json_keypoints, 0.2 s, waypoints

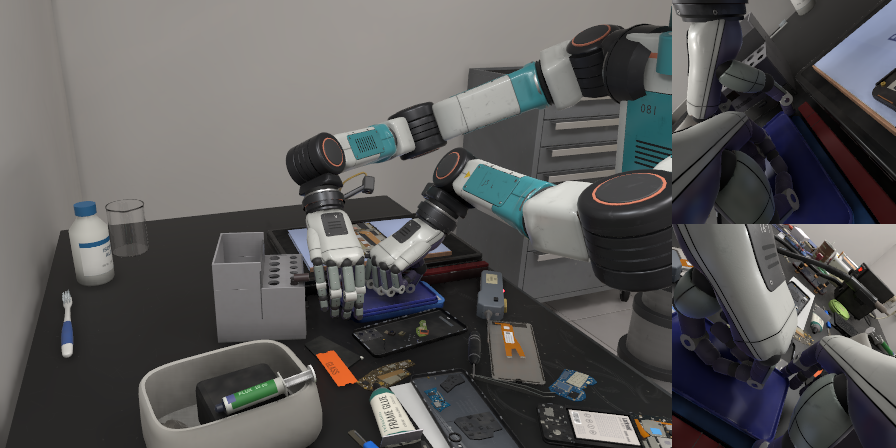R 562 -101 780, 0 -1 -100, 3 100 -1, 68, tips 15 5 123, 21 91 122, 4 85 123, -12 81 120, -28 82 106. L 484 -101 766, 0 0 -100, -100 1 0, 0, tips 18 -41 103, 20 -53 102, 7 -33 77, -8 -29 70, -17 -30 61. Camera 840 645 1198, -31 -88 -35, -94 33 0
{"right": {"points": [562.3, -100.6, 900.0, 561.0, -145.3, 780.3, 563.7, -57.5, 779.7], "thumb": [15.0, 4.8, 122.8], "index": [21.4, 90.5, 122.5], "middle": [4.1, 84.5, 122.7], "ring": [-12.3, 80.8, 119.7], "little": [-27.8, 82.2, 106.3]}, "left": {"points": [484.0, -100.6, 885.7, 473.5, -100.7, 765.8, 493.5, -100.9, 765.7], "thumb": [17.7, -41.1, 103.1], "index": [20.0, -52.7, 102.1], "middle": [6.6, -32.7, 77.0], "ring": [-8.0, -29.2, 69.7], "little": [-16.8, -30.3, 61.0]}}

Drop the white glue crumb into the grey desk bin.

{"right": {"points": [562.3, -100.7, 899.5, 561.1, -137.9, 779.7, 563.6, -64.7, 779.3], "thumb": [16.9, 17.0, 121.8], "index": [20.6, 76.4, 123.5], "middle": [4.1, 84.3, 122.7], "ring": [-12.3, 81.2, 119.7], "little": [-27.8, 82.3, 106.8]}, "left": {"points": [484.7, -99.9, 888.2, 474.2, -99.8, 768.2, 494.2, -99.9, 768.2], "thumb": [18.3, -43.7, 101.8], "index": [20.5, -50.3, 100.8], "middle": [6.6, -32.0, 74.3], "ring": [-8.1, -28.5, 66.7], "little": [-15.8, -31.3, 59.5]}}
